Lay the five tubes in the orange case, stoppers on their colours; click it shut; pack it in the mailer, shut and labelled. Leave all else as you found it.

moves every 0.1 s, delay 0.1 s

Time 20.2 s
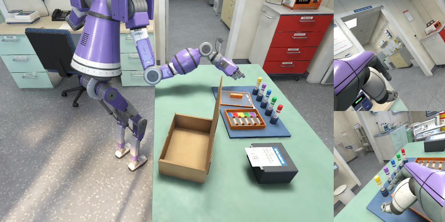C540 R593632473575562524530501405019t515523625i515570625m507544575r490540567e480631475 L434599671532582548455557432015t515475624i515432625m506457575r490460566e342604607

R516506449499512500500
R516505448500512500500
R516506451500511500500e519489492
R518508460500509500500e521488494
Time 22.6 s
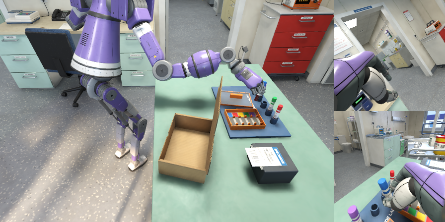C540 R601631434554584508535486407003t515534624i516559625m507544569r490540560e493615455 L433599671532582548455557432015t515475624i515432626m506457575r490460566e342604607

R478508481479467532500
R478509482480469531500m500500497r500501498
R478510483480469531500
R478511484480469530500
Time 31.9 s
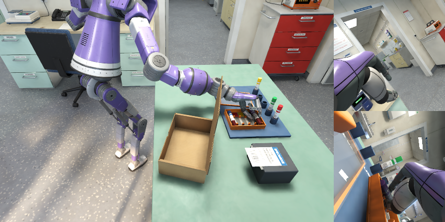C540 R596650414540568439587450502006t514531623i516558624m507545563r490542556e486601438 L433599671532582548455557432015t515475624i515432626m506457575r490460566e342605607

Ri499507502
R499501499t502491501i499508502
R499500499t502490501
Ri499508502
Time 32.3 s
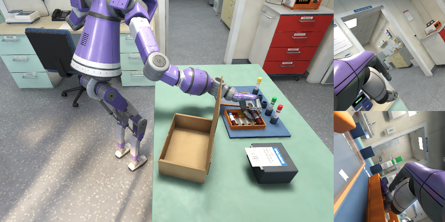C540 R596650414540569439587450502007t514530623i516559624m507545563r490542556e486601438 L433599671532582548455557432015t515475624i515432626m506457575r490460566e342605607

Rt501490501i499509502
hold
Rt501490501
Rt501490502i499510503
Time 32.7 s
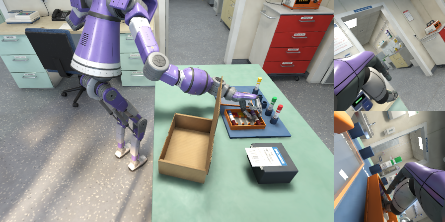C540 R596650414540568439587450502009t515528623i516560624m507545563r490542556e486601437 L433599671532582548455557432015t515475624i515432625m506457575r490460566e342605607

R500500500t501489502
R500489500501501499500t501489502i499511502
R501476499504502497500t502489501i499511501m500500501e497487491
R503470497514507492500t500495500i500504499m500501504r500499505
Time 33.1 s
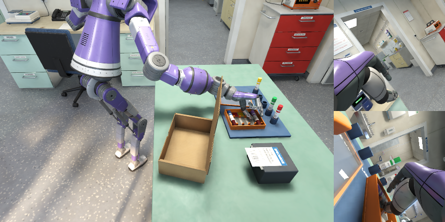C540 R596649414540569439587450501016t515524624i515566627m507545563r490542556e485600437 L433599671532582548455557432015t515475624i515432625m506457575r490460566e342605607

R505473495524513487500t499503500i500500499m500500506r500499506
R505482495528516485500t499507499m500500506r500500507
R505489495529517485500m500499505r500499505
R506494494531518483500r500499504e506518515
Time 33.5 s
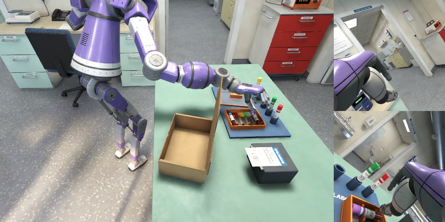C540 R598637413544578455575441470023t515520625i515571626m507545569r490541562e484601437 L433599671532582548455557432015t515475624i515432626m506457575r490460566e342604607

R506497493535520481500e508520519
R505499494532519483500m499500502e508519520
R504501496526515486500e508515518
R504502497522513488500m500500502e508512516
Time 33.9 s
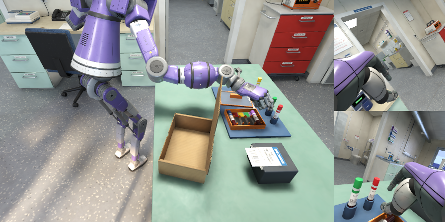C540 R601636411556580480545451426019t515523624i515571626m507544572r490540566e487609444 L434599671532582548455557432015t515475624i515432626m506457575r490460566e342604607

R504502497522513488500e509511516
R506504496527516486500m500500502e513511519
R508506496529517485500m500500501e516509521
R510508497523513488500e517504519
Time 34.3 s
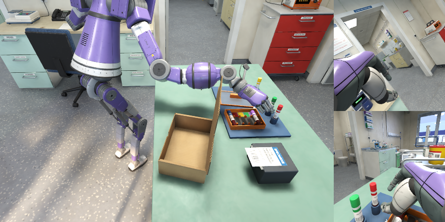C540 R604636410569572496519476405019t515523624i515571626m506544574r490540566e492613452 L433599671532582548455557432015t515475624i515432625m506457575r490460566e342605607

R512509499516509491500e518499515
R517512500508505495500e521494512
R521515501t500501501i500496500
R517512500t500504501i500494500
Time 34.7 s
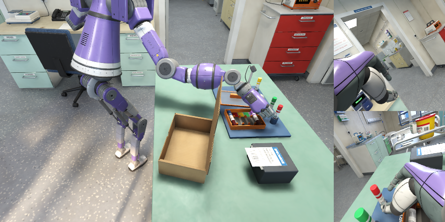C540 R610640410579561502503500400019t515523624i515571626m506544574r490540566e500613458 L433599671532582548455557432015t515475624i515432626m506457575r490460566e342604607

R511507500t500504500i500494499
R505503500t500506500i501493500
Rt500506500i501494500
Ri500495500
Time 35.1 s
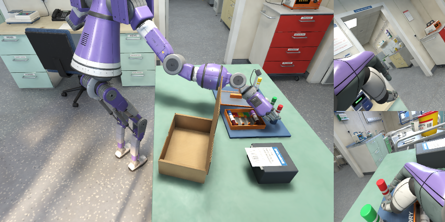C540 R615644410579561502502500400011t515527625i515564625m506544574r490540566e507610461 L434599671532582548455557432015t515475624i515432626m506457575r490460566e342604607

Rt500505500i500494500
R500498500t500506500i500496500
R500485500t500506498i501495498
R498472500499499501500t501511496i502490496m500500497r500501498
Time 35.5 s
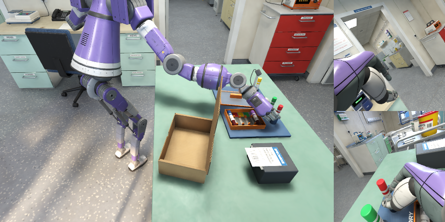C540 R615644410579561502502500400005t515532625i515560626m506544574r490540566e506610461 L434599671532582548455557432015t515475624i515432625m506457575r490460566e342604607

R488469499495495506500t501513495i502487494r500500497
R477474498490489511500i502486495m500500497r500500497
R472484499486483516500t501513496m500500497r500500497
R472493500482479520500m500500497r500500497e470488465
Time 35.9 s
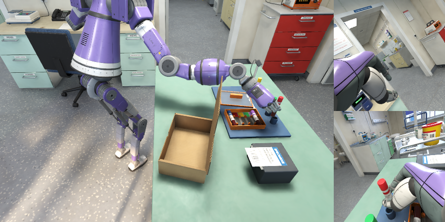C540 R610632409573568503511493401003t515533624i516558625m506544571r490540563e500610454 L434599671532582548455557432015t515475624i515432625m506457575r490460566e342604607

R474501502478474525500m500500497
R476506504474470529500m500500497r500501497
R478508505474469530500
R480510505475470529500m500500497r500501497
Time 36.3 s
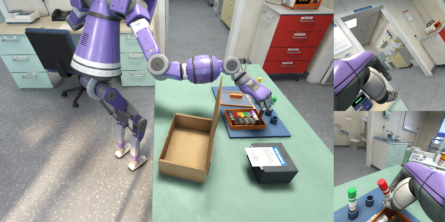C540 R597633410543590499551475418003t515533624i516558625m507544568r490541560e489602440 L433599671532582548455557432015t515475624i515432626m506457575r490460566e342604607

R482510505476472527500
R482511505476473526500m500500497r500501498e501470485
R481512506477472527500e504468487
R480513506477472527500
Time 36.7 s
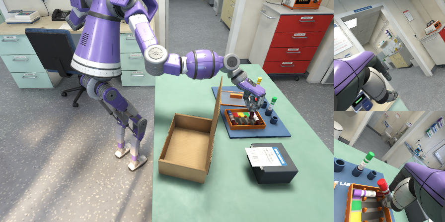C540 R588637412508596474588481457003t515533624i516558625m507544565r490542557e487590432 L434599671532582548455557432015t515475624i515432626m506457575r490460566e342604607

R480513506476473527500
R482512506477474525500
R489508504486484516500
R496503501
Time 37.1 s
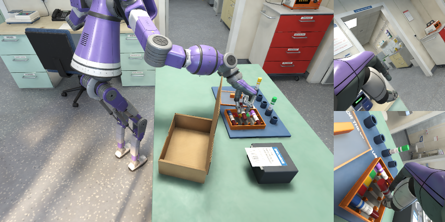C540 R578642413489580442599512498003t515533624i516558625m507544564r490542556e489579429 L433599671532582548455557432015t515475624i515432626m506457575r490460566e342604607

hold
R500499500501500500500
hold
R500500500
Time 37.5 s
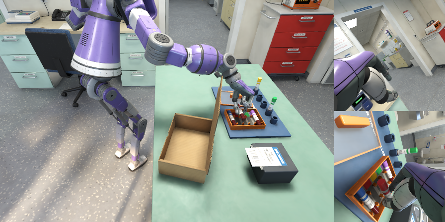C540 R577643413488578438598517502003t515533624i516558625m507544564r490542556e489578429 L434599671532582548455557432015t515475624i515432626m506457575r490460566e342604607

R500502500
R500512500
R500521501
R500520501
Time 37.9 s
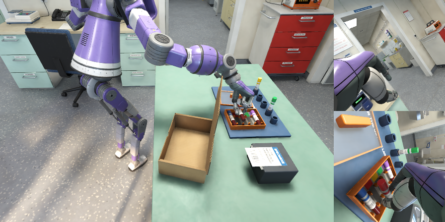C540 R577645413488578438598518502003t515533624i516558625m507544564r490542556e490578429 L433599671532582548455557432015t515475624i515432626m506457575r490460566e342604607

R500515501t501510497i501490497m500501499
R499508500t500504499i500497499m500500499
Rt501499500i500500499m500499500
Rt501498500i500501500m500499501
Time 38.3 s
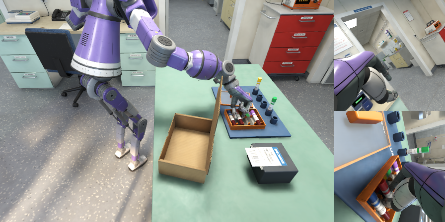C540 R577651414488578438598517502003t514533624i516559625m507545563r490542556e491581430 L434599671532582548455557432015t515475624i515432625m506457575r490460566e342604607

Rt501497500i500501500
Rt501496500i500502500
Rt501494501i500504500
Rt501493501i499504500
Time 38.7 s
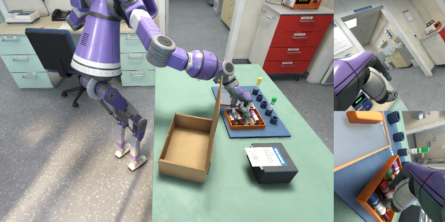C540 R577651414488578438598517503004t514533623i516560625m507544564r490542556e491581430 L434599671532582548455557432015t515475624i515432625m506457575r490460566e342604607

Rt501492501i499505500
Rt501491501
Rt502490501
Rt502490502
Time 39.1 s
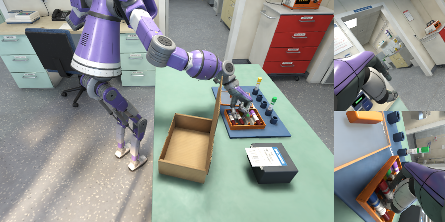C540 R577651414488578438598517503006t514532623i515563625m507544564r490542556e491581430 L434599671532582548455557432015t515475624i515432626m506457575r490460566e342604607

R499500499t503490502i500503501
Rt503490502
hold
hold
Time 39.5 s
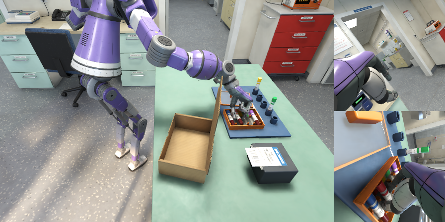C540 R578651414488578438598517503012t515527624i515565625m507544564r490542556e491581430 L434599671532582548455557432015t515475624i515432626m506457575r490460566e342604607

R499486500501501499500t501492501i499503500m500500504r500499504e496492496
R501472500503503497500t501488501i499507501m500500506r500498506
R509468502510511489500t499496500i500505500m500499504r500498507
R516474504517520481500t499503500i501502500m500498504r500499506
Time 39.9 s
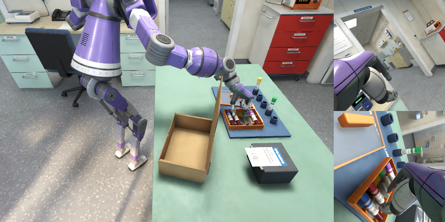C540 R578645414488579440599515501022t517519625i515569625m507544567r490541559e490578429 L434599671532582548455557432015t515475624i515432626m506457575r490460566e342605607

R518481504520524478500t499506499m500499504
R517487503520524477500i500499500m499501505
R516492503522526475500r500500501
R517494504524528473500e497531513
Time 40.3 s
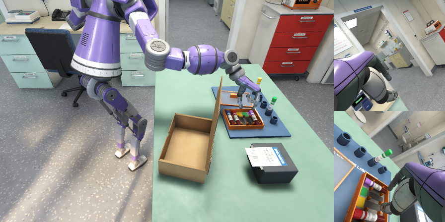C540 R585637416500594466595489469019t516523624i515571625m507542573r490540565e487586430 L434599671532582548455557432015t515475624i515432625m506457575r490460566e342605607

R517498505525529472500e497534517
R517501506526531470500e499540524
R516503505525530471500
R515503506524528473500
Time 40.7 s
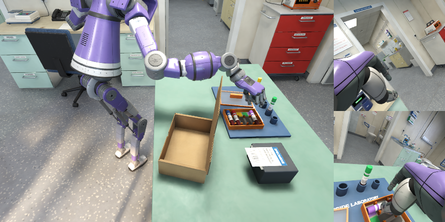C540 R594636419534594496562474426019t516523624i515571626m506544574r490540566e486601438 L434599671532582548455557432015t515475624i515432625m506457575r490460566e342605607

R516504507524527473500
R517505507522526474500
R518509506519522479500
R520511505513515485500
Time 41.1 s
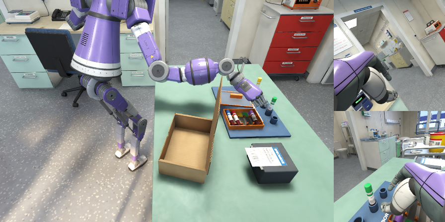C540 R602637422569573504517489402019t516523624i515571626m506544574r490540566e491617455 L433599671532582548455557432015t515475624i515432626m506457575r490460566e342604607

R522514503506508492500e521498518
R523516502502503497500t500501500i500497500
R517511500t500504500i500495500
R510507500i500495500
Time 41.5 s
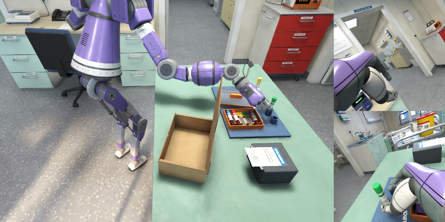C540 R612642424579561502502500400018t516523624i515570626m506544574r490540566e500617464 L434599671532582548455557432015t515475624i515432626m506457575r490460566e342604607

R505503500i500494500
Rt499503500i500494500
Rt499503500i500494500
Rt499503500i500494500
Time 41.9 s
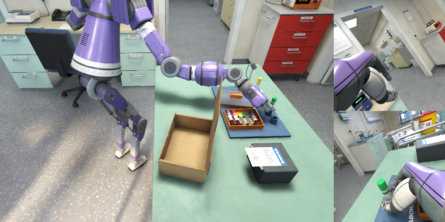C540 R615644424579561502502500400011t515527624i516563626m506544574r490540566e503616465 L434599671532582548455557432015t515475624i515432626m506457575r490460566e342604607

Rt500504500i500495500
Rt500504500
Rt500501500i500497499
R500498500t501505498i502491497m500500499r500500499
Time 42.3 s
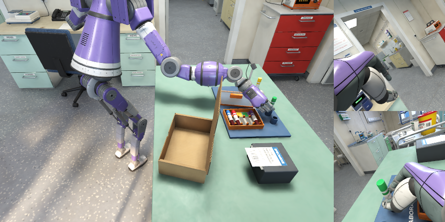C540 R615644423579562502502500400006t515530624i516559626m506544574r490540566e503616465 L434599671532582548455557432015t515475624i515432626m506457575r490460566e342604607

R500484500t501511497i502486495m500500497r500500497
R498470500499499501500t502514496i503486495
R487468499494495505500t501515496m500500497r500500497
R476476499487491509500i502487495m500500497r500500497
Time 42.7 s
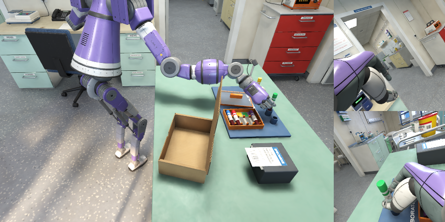C540 R615637423578562502503499400004t515531624i516556625m506544572r490540563e503615464 L434599671532582548455557432015t515475624i515432625m506457575r490460566e342604607

R473487497482486513500m500500497e471498470
R476495496479483516500t502514496i501486495m500500497r500500497e473491468
R484501496478483516500e480487472
R489504496479484515500m500500497r500501497e486485476
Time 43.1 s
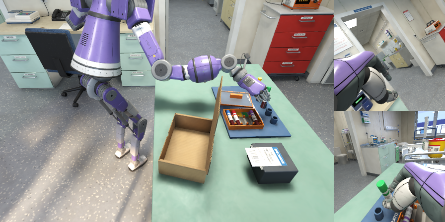C540 R603631422565576498524477406004t514531624i516556625m506544569r490540560e492614452 L433599671532582548455557432015t515475624i515432626m506457575r490460566e342604607

R491506496480485514500e489484478
R492506495479484514500m500500497r500501498
R490509494474480518500
R490511494470477522500i502487495m500500497r500501499
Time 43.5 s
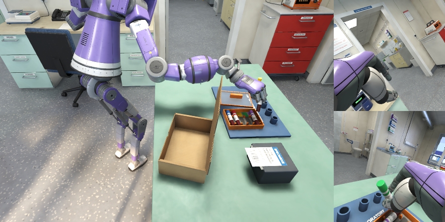C540 R599633421551585488548460422004t514531624i516556626m506544566r490541557e486607443 L434599671532582548455557432015t515475624i515432625m506457575r490460566e342604607

R490512494468476524500e498466476
R489514494468475523500e501465479
R488515494467475523500e503465483
R489513494469477522500
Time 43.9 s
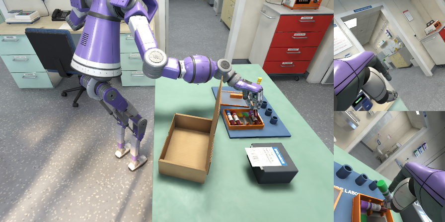C540 R594638417530587461583456465004t515531624i516556626m506544563r490542556e485594433 L434599671532582548455557432015t515475624i515432626m506457575r490460566e342605607

R493509496481485515500
R498503499494495505500
hold
hold
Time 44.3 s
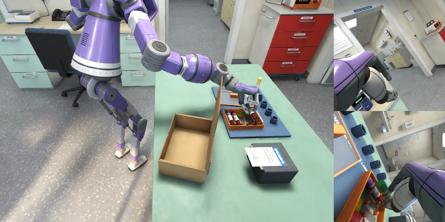C540 R590643414522576439597475503004t515531624i516556626m506544563r490542556e486585429 L434599671532582548455557432015t515475624i515432626m506457575r490460566e342604607

R500511500
R500521501
R500522501t503515495m500501500r500501499
R500516500500501500500t502511497i501490497
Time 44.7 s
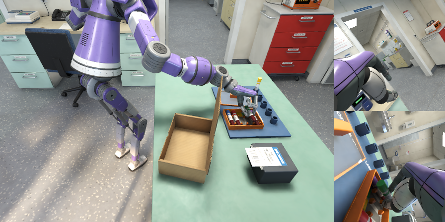C540 R590647414522576439597474503004t515531624i516556626m506544563r490542556e487588431 L433599671532582548455557432015t515475624i515432626m506457575r490460566e342604607

Rt501504499i501497499m501500500r499500500
Rt499500500i500501500m500499500r500499501
Rt500499500i500502500
Rt500498500i500503500
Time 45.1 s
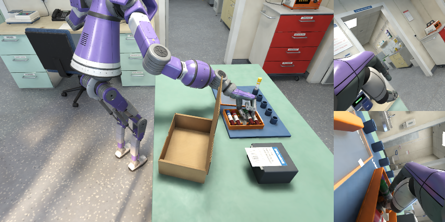C540 R589651414522576439597474502005t515530624i516556625m507545563r489543556e487590432 L433599671532582548455557432015t515475624i515432626m506457575r490460566e342604607

Rt500498500i499504500
Rt500495500i499509500m500500502r500500501
Rt501495500i499512500m500498504r500499505
Rt501494500i498514501m500499507r500498506
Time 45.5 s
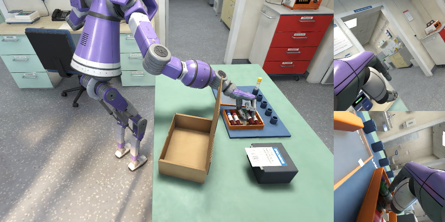C540 R589651414522576439597474502007t514529624i516556625m506544563r490542556e487590432 L433599671532582548455557432015t515475624i515432626m506457575r490460566e342604607

Ri498514502m500500504r500498506
R501502500t501495501i498514503m500500503r500499505
Rt502496501i499513503m500500502
R502502500i499513502m500500502
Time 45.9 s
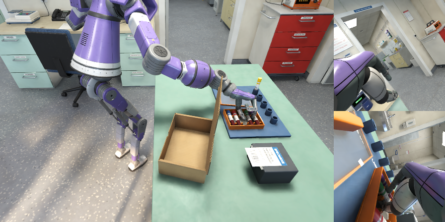C540 R589651414521576439597474502012t514525624i516562623m506543569r490540563e487590432 L433599671532582548455557432015t515475624i515432626m506457575r490460566e342604607

R502502500i499513502m500500502
Rm500500502
Rm500500502
Rm500500502
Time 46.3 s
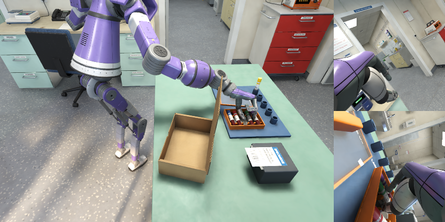C540 R589650414522576439597474502015t515523624i515565624m506543572r490540565e487590432 L433599671532582548455557432015t515475624i515432625m506457575r490460566e342604607

Rm500501502
Rt502499501i499512503
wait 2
R503487501502501500500t501503500i500508501
R504471505505503497500t501500500i500509501e498486493
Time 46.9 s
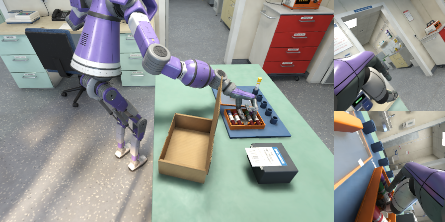C540 R589650414522576439597474502015t515524625i515566626m507543574r490540566e487590432 L433599671532582548455557432015t515475624i515432626m506457575r490460566e342604607

R507468520514510490500t499499500i500501499e497500499
R508474535524518483500i500498499e499521509
R510481541530523479500i500497499e502534518
R510487541532525477500i500497499e504539524
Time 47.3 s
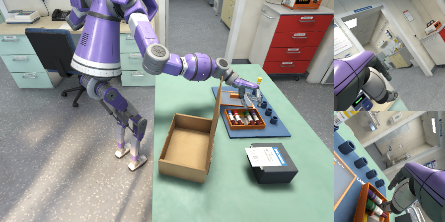C540 R592639423525584452591462481020t515524625i515573626m507544574r490540566e486591432 L433599671532582548455557432015t515475624i515432626m506457575r490460566e342604607

R510494540533525476500t500500499e506541531
R509499538533525476500
R509501538532524476500
R509503537531524477500e508537546
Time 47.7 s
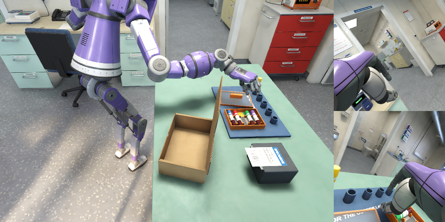C540 R596636439541589479564455437018t515523625i515570625m507544574r490540566e488609445 L434598671532582548455557432015t515475624i515432626m506457575r490460566e342604607

R508503537531524478500e509532549
R509504536531523478500e508527552
R512507530525519482500
R516510523518514486500
